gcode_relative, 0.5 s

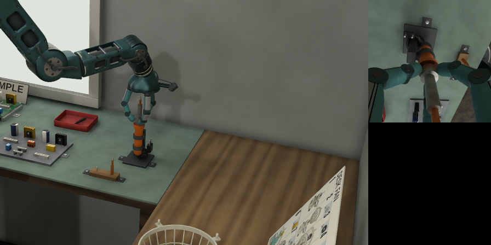R 532 -187 156, -12 1 -99, -99 9 12, 25, tips 0 -22 152, 17 10 152, -17 10 152. Camera -892 -1161 976, 78 45 -43, 53 -85 8

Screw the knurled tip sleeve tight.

G91 G1 X-1.1 Y0.9 Z-0.8 A-0.4 B-1.9 C47.7 S32.0
M100 (thumb) 0.0 -2.3 0.8
M100 (index) 2.5 1.5 0.5
M100 (middle) -2.5 1.4 0.5
